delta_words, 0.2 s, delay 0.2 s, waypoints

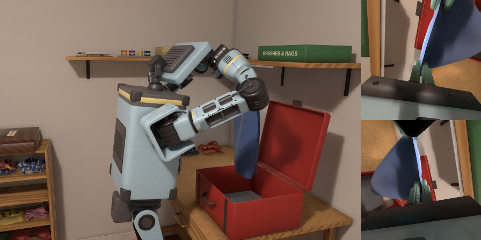R 316 117 1501, 65 56 51, 57 -81 17, 8. L 292 120 1622, 81 57 14, -55 82 -17, 7. Base. Camera 767, 0 21 98, 100 -2 0

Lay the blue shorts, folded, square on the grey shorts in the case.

R left 1 up 1 tipaway 0 close 3 L left 1 tipaway 0 open 1 B501489502
